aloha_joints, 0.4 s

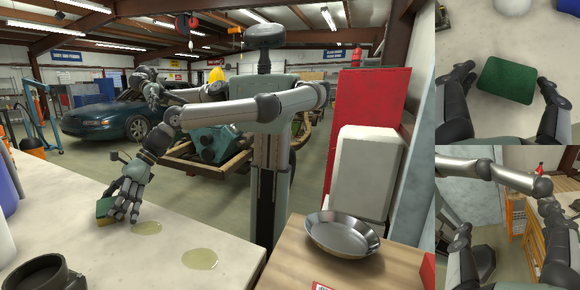R joints 45 81 -18 116 -53 51 160, 461 -224 272, 12 93 -35, 99 -12 4, 126, tips 0 -75 145, 23 74 147, 0 74 147, -23 74 147. L joints 87 -11 -91 41 -46 -29 -156, 798 -152 28, 71 -17 -68, -28 -96 -5, 110, tips 0 64 146, 23 -64 148, 0 -64 148, -23 -100 132. Torso joints 849. Camera 1080 379 355, -81 -51 -29, -53 85 -2
[1.510, -0.196, -1.592, 0.724, -0.809, -0.503, -2.728, 0.87, 0.000, 0.064, 0.146, 0.023, -0.064, 0.148, 0.000, -0.064, 0.148, -0.023, -0.100, 0.132, 0.787, 1.406, -0.320, 2.025, -0.933, 0.883, 2.791, 1.00, 0.000, -0.075, 0.145, 0.023, 0.074, 0.147, 0.000, 0.074, 0.147, -0.023, 0.074, 0.147, 0.849]

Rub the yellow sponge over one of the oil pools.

[1.508, -0.201, -1.599, 0.715, -0.801, -0.497, -2.729, 0.88, 0.000, 0.065, 0.145, 0.023, -0.063, 0.146, 0.000, -0.063, 0.146, -0.023, -0.103, 0.129, 0.786, 1.406, -0.320, 2.024, -0.932, 0.883, 2.791, 1.00, 0.000, -0.075, 0.145, 0.023, 0.074, 0.147, 0.000, 0.074, 0.147, -0.023, 0.074, 0.147, 0.849]
